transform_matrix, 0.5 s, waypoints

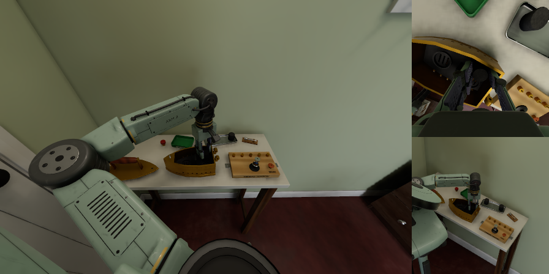R 623 191 70, 1 0 -100, 83 -55 1, 33. Base. Camera 234 31 519, 70 28 -66, 37 -93 0
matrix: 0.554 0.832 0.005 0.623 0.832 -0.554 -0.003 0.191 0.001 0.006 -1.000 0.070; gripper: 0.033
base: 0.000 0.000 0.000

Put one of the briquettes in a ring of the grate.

matrix: 0.555 0.832 -0.003 0.622 0.832 -0.555 -0.006 0.191 -0.007 0.001 -1.000 0.069; gripper: 0.048
